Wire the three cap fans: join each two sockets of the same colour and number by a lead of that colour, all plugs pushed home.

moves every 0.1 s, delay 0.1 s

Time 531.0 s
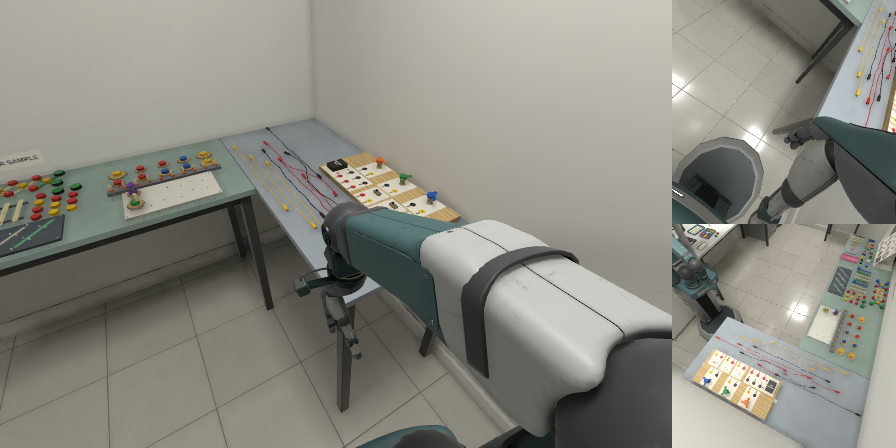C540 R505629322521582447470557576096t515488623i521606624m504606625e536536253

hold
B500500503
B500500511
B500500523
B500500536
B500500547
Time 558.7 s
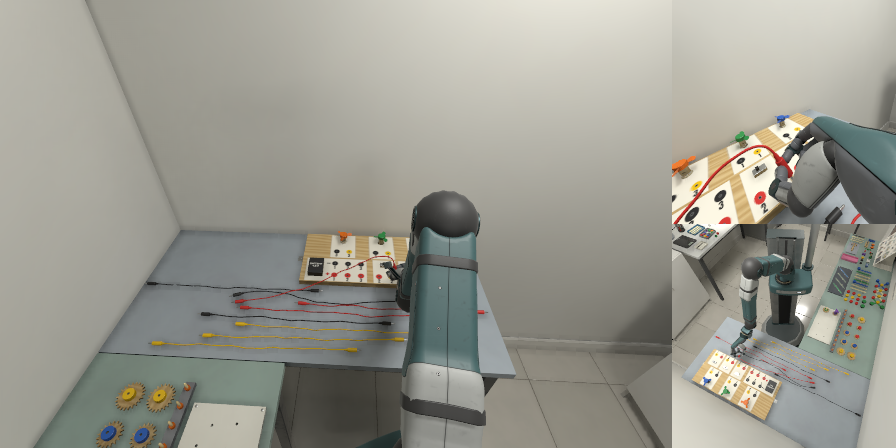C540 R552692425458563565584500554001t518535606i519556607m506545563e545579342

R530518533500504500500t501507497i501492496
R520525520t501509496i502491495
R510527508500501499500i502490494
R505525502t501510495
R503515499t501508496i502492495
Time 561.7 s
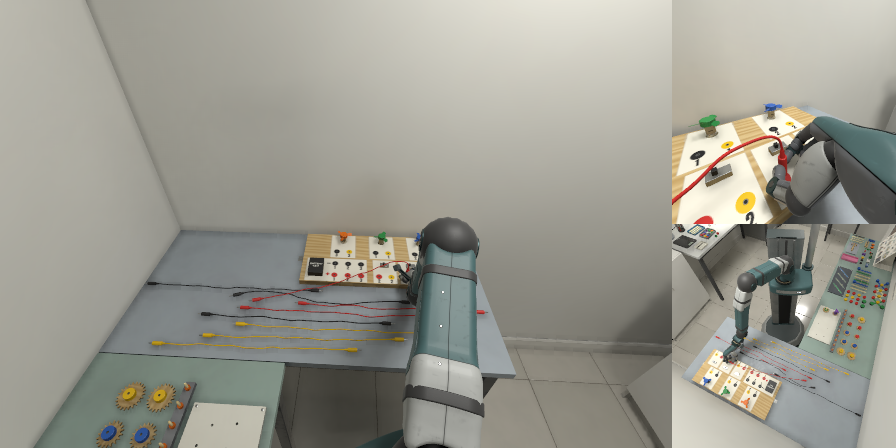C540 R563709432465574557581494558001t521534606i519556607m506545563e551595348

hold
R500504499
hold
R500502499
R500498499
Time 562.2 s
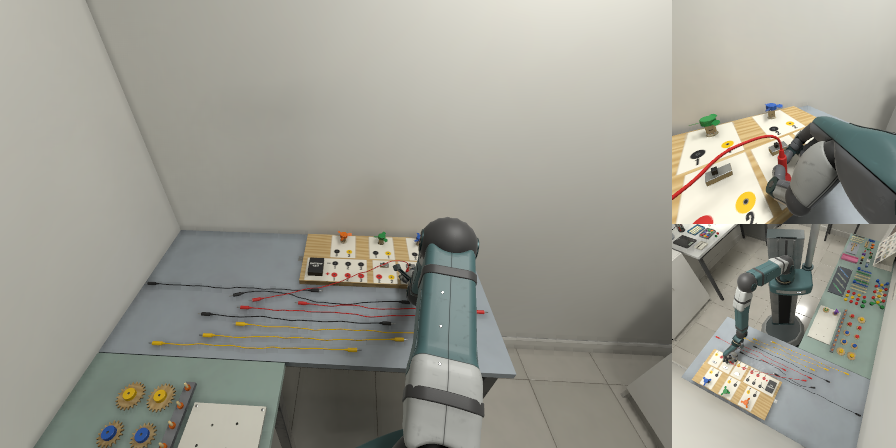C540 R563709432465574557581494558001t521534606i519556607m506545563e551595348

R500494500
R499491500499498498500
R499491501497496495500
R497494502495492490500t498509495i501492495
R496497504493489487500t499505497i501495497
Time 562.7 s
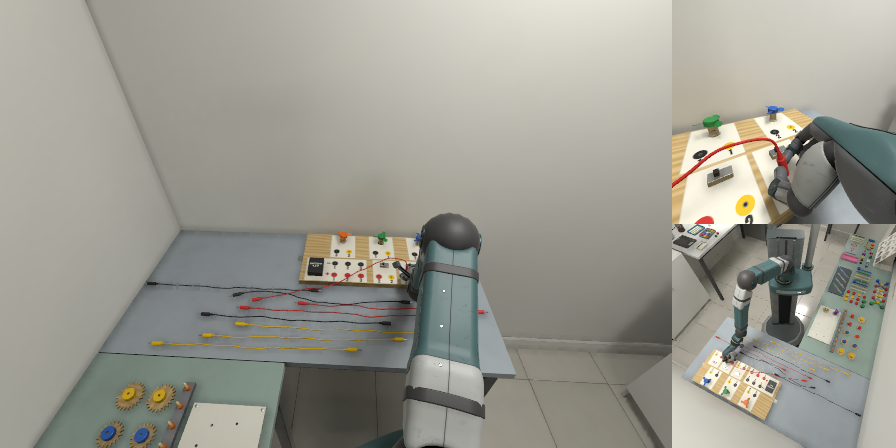C540 R562706432467579552577490563001t518534606i519556608m506545563e550591347

R496499504491487485500
R497499504491487485500
R497499503493489488500t500504498
R498499502496493493500
R499499501498497497500
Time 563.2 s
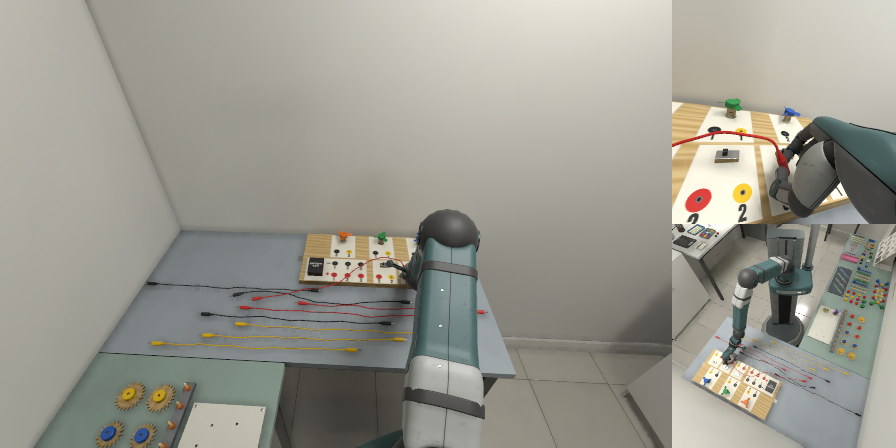C540 R561706433477591536560484578001t517534606i519556608m506545563e548589346

R499500500499499499500
hold
R500500500
hold
R500500500500501502500
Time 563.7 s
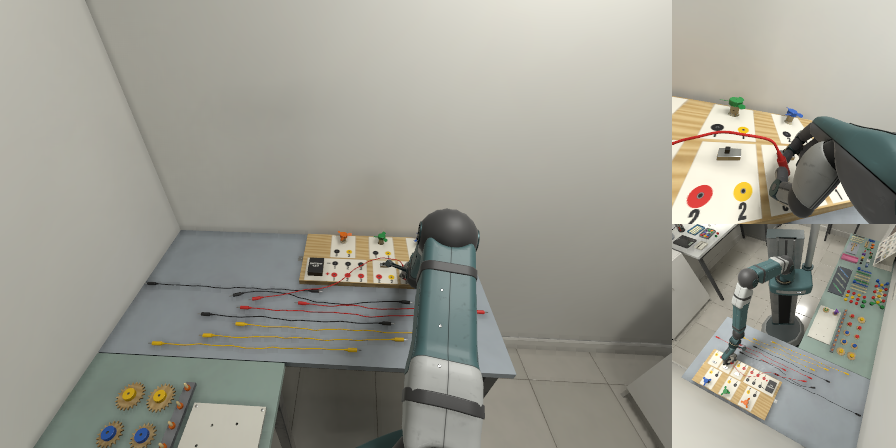C540 R561706433478591535559484579001t517534606i519556608m506545563e548589346

R500500500500506507500
R500499501499510512500
R500499502499513515500
R500500501499512513500
R500504500500507508500
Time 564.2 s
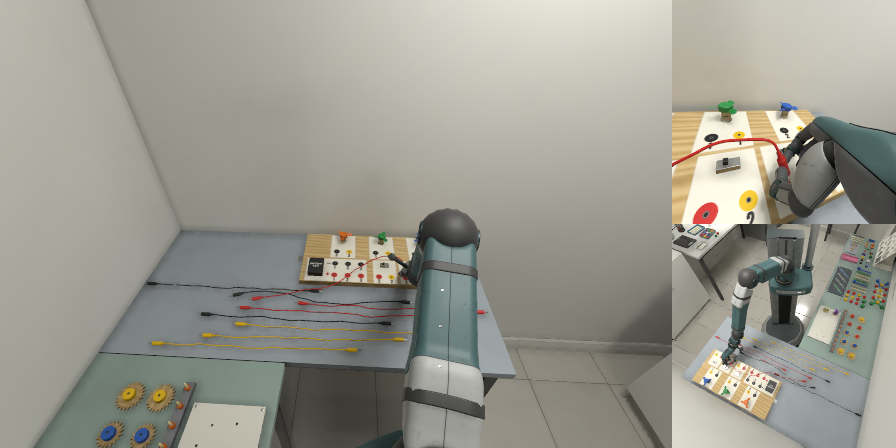C540 R561706434466586538573498568001t517534606i519556608m506545563e548589346

R500506500
R500507501500500500500
R500506501
R501505499
R501505498t501504498
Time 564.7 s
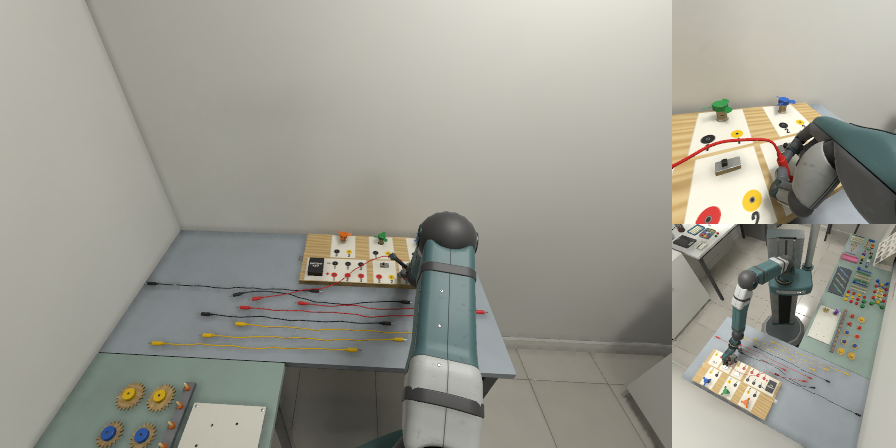C540 R561709434465585539574500567001t517534606i519556608m506545563e549591347

R501506498t501505498i501494496
R501506498t500507497i501493495
R501504498500501501500t500508497i502492495
R502500498503502502500t500506498i501494497
R503500496507505504500t501504498i501496498
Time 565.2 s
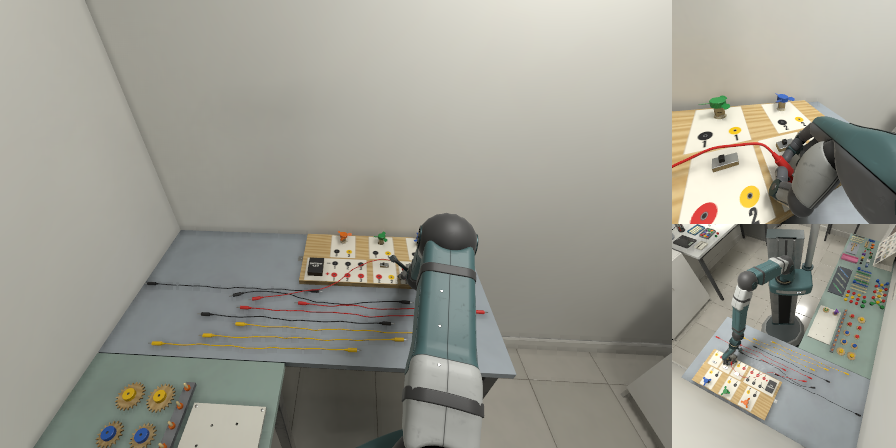C540 R561710433465584541575500566001t517534606i519556607m506545563e549592347

R504500495510508506500
R503500495511507506500t501505498i501495498
R502501496509505504500t501506497i501493497
R501503498t500507497i501492496
R500504500t500505498i501494497
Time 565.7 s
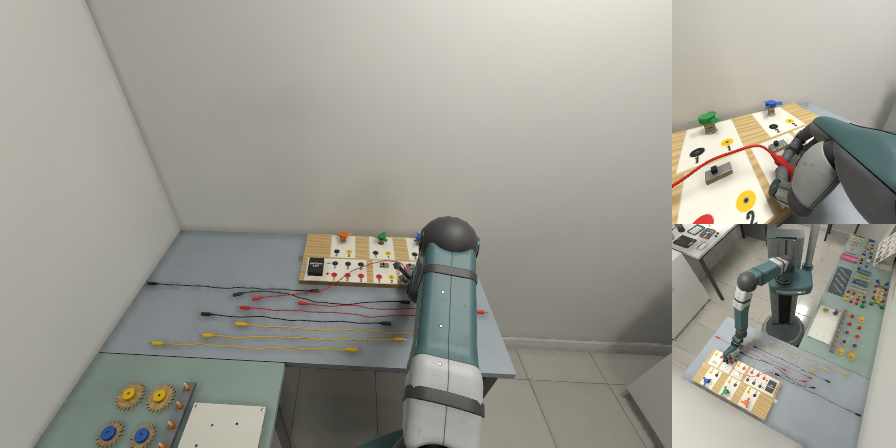C540 R563710432464575556582497557001t517534606i519556607m506545563e550595348

Rt500504498i501496497
Rt501504498i501496498
hold
hold
hold
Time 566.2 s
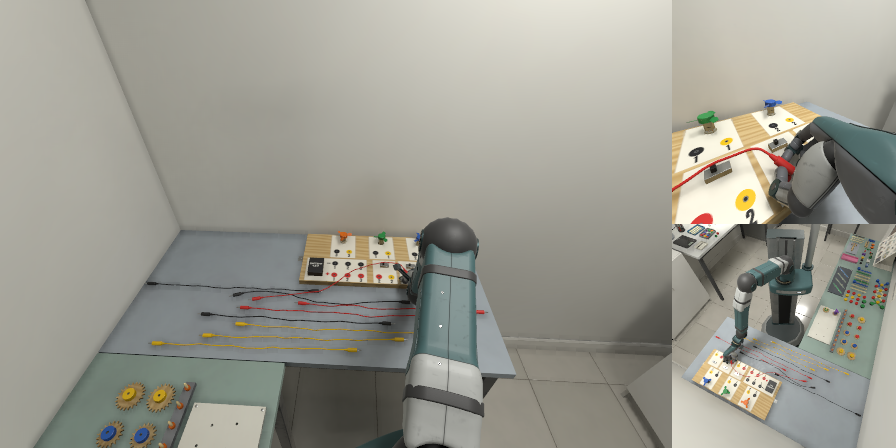C540 R563711432464575556582497557001t517534606i519556607m506545563e550595348

hold
R500496500
R500492500501501501500
R499491501502502503500
R499493502504504506500
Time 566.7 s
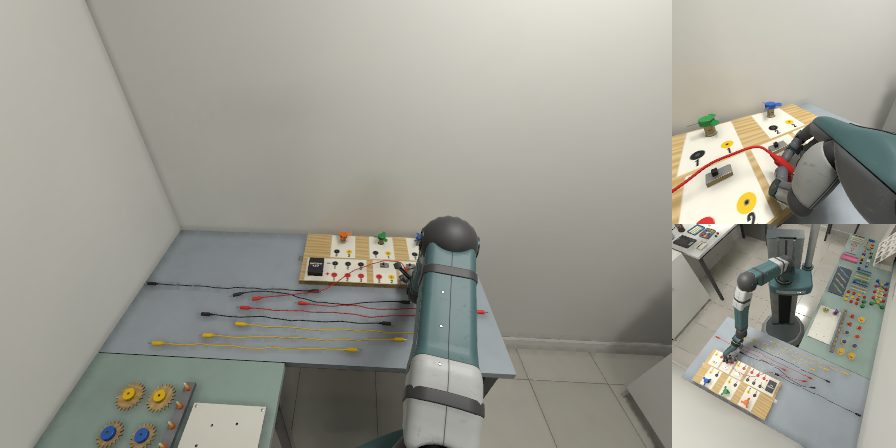C540 R563708432463573557583497556001t517534606i519556608m506545563e550593347

R498496503507508511500
R497497503510510515500
R496497504511511517500
R497497504510510516500
R498498503508507513500
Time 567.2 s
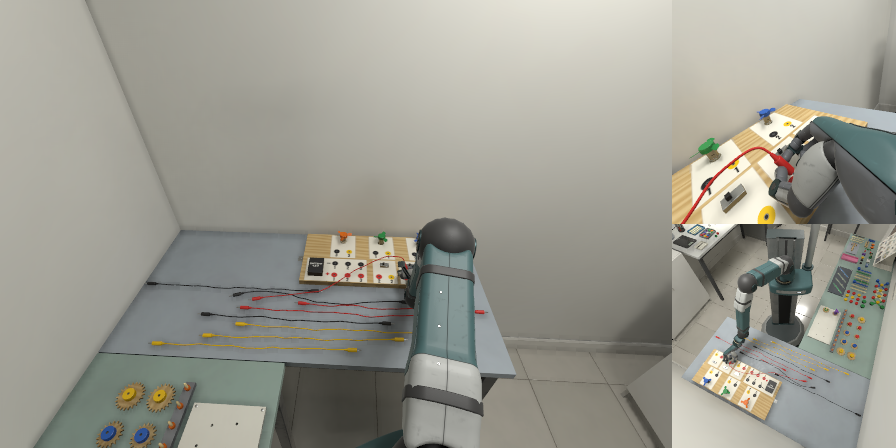C540 R561705435458553574590511543001t517534606i519556608m506545563e549596348

R498499502505505509500
hold
R500500500501501501500
hold
hold
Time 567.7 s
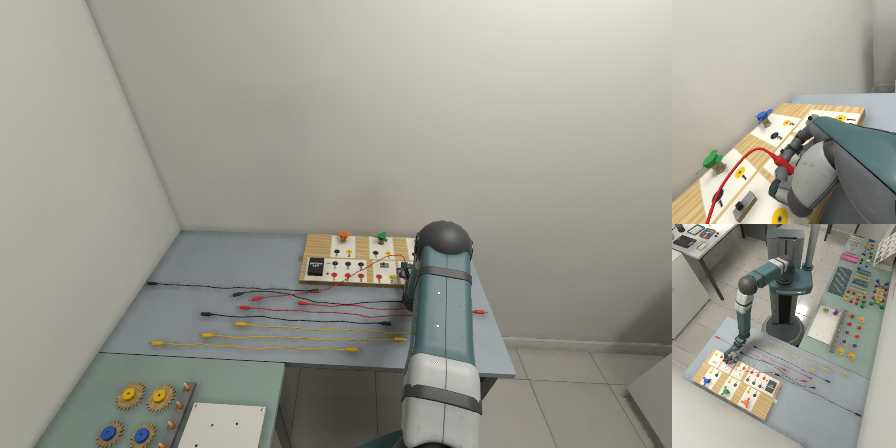C540 R560705435457546578590517539001t517534606i519556608m506545563e549598349

R501504503505498494500
R502508505508497490500
R502510503506498492500t501505498i501495497
R501507500503499497500t501504498
R500505498
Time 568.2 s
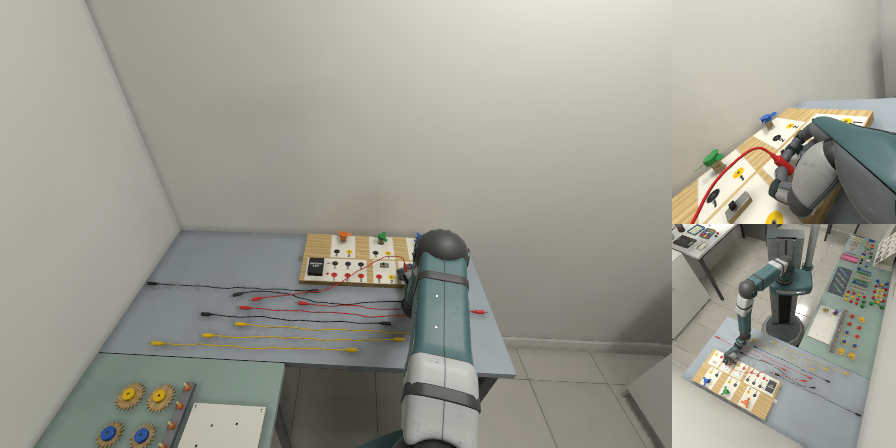C540 R561708437459543580590504543001t518534606i519556607m506545563e550605350

R500505498
R500505498t500506498
R501505497t500507497i501494497
R501503497499500499500t500508496i501493496
R501501498498499498500t500504498i500496498
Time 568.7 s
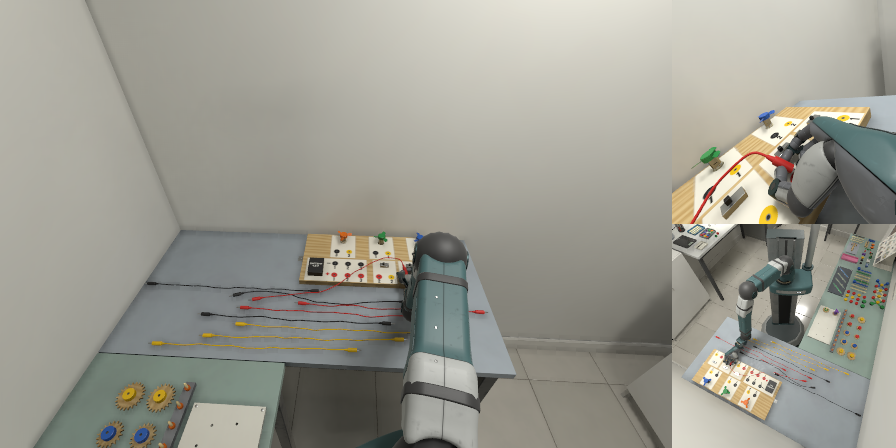C540 R561710436459544580590504543001t518534606i519556607m506545563e550606350

R501499498496498496500t501504498
R501499497493497494500
R502498496492496492500
R502498497491495491500
R501498498489494490500
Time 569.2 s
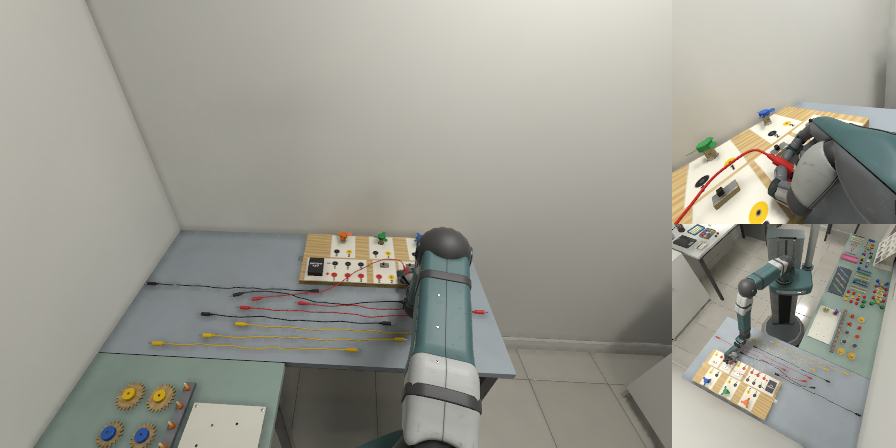C540 R562710434461557572588499548001t518534606i519556607m506545563e550601349

R500499498486492488500
R501499499484489486500
R501499499484488485500
R500501500489491490500t500505498i501495498
R499502501
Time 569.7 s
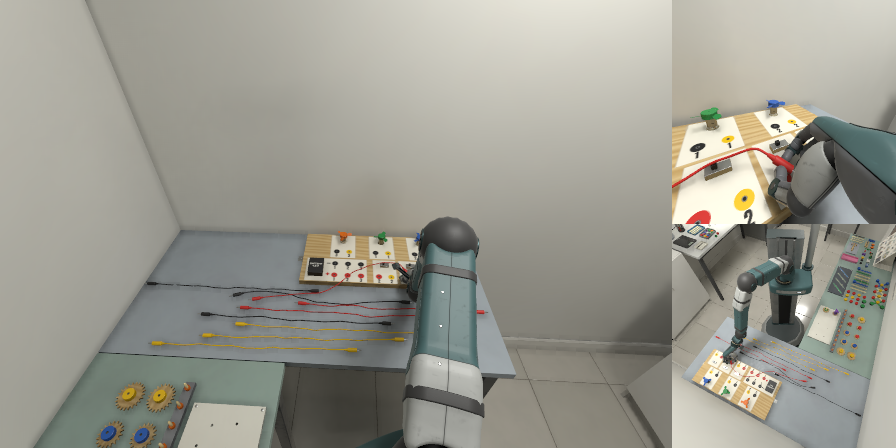C540 R563711432466580549577494563001t518534606i519556607m506545563e550594347

hold
hold
R500500500
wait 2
R500495500
R500491500501501501500
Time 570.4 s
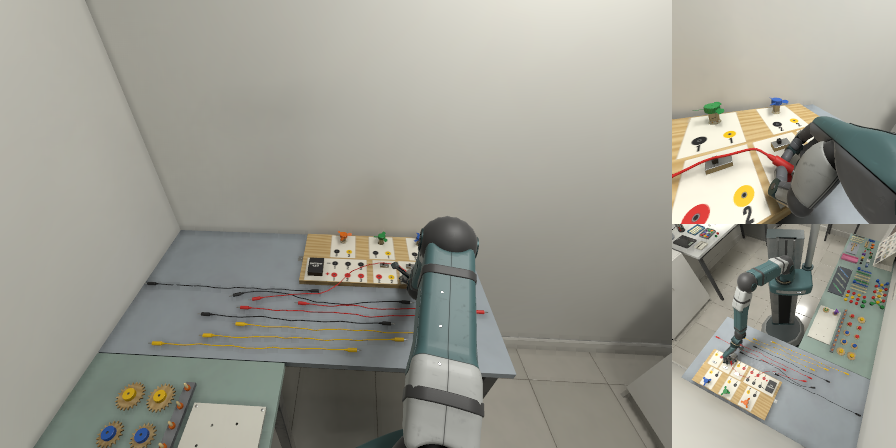C540 R563711433466581548577494563002t518534606i519556607m506545563e550594347

R499491501503503504500
R499494501506506507500
R498497502511510513500
R497498503514513518500
R496499503516514520500
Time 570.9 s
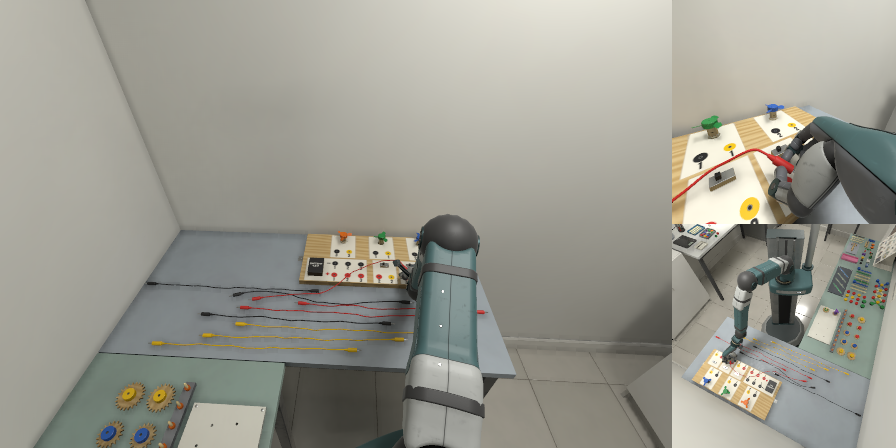C540 R562707434462569561584499554002t518534606i519556607m506545563e550595348

R497499503515512520500
R498500502512509516500
R498499502508506511500
R499500501504503505500
hold
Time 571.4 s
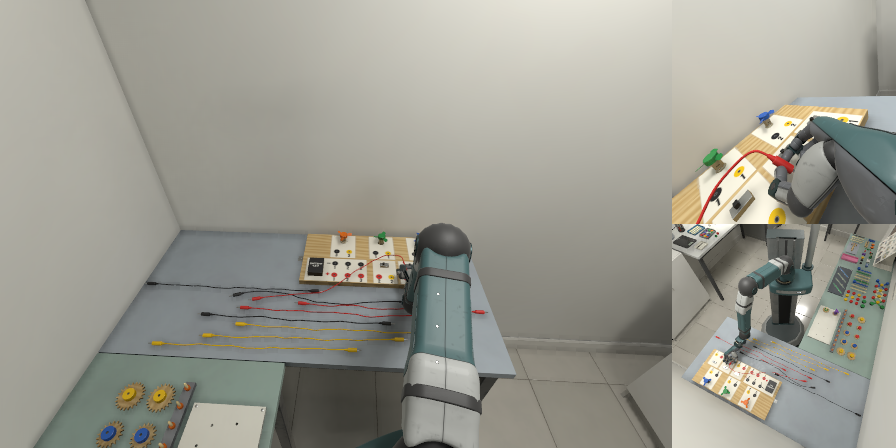C540 R560706436458543580590514541001t518534606i519556607m506545563e549600349

R500500500501500500500
hold
R500500500500500500500
R500501500500500499500
R500503502505499496500
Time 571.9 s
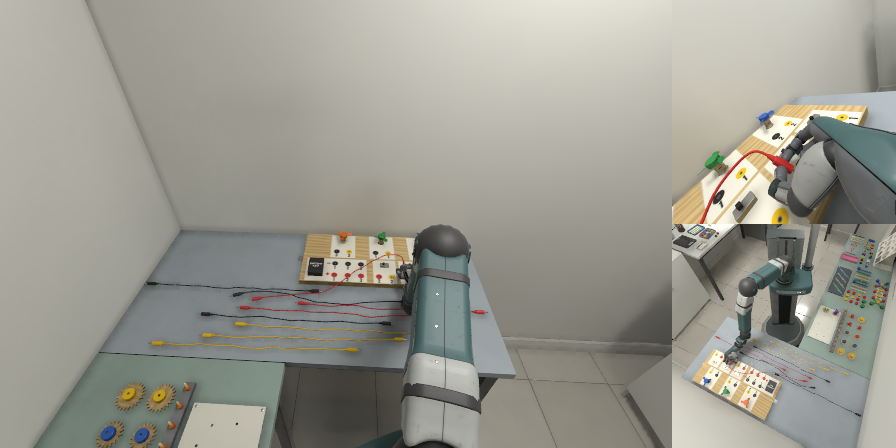C540 R560706436458542580590513541001t518534606i519556607m506545563e549601350

R499507503509498493500
R498508502507498494500
R499507500
R501505498
R501504498
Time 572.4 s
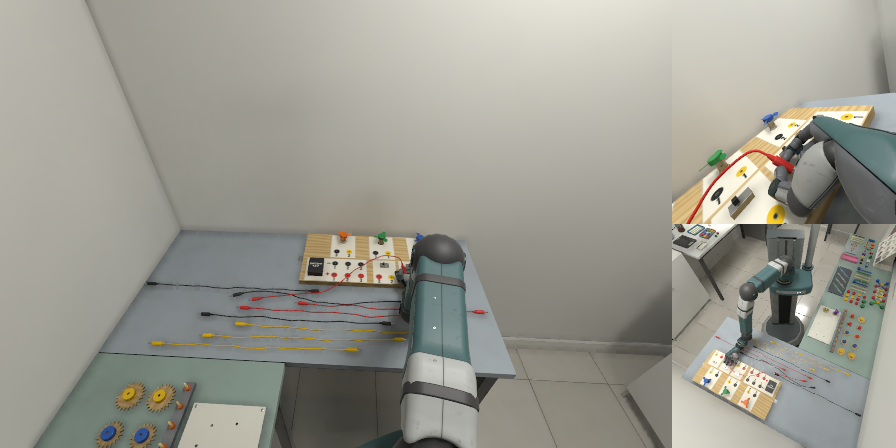C540 R560709437459538583590503543001t518534606i519556607m506545563e549608351

R501504498
R501503498
R501502498500500500500
R501501498
R502500497500500498500t500506497
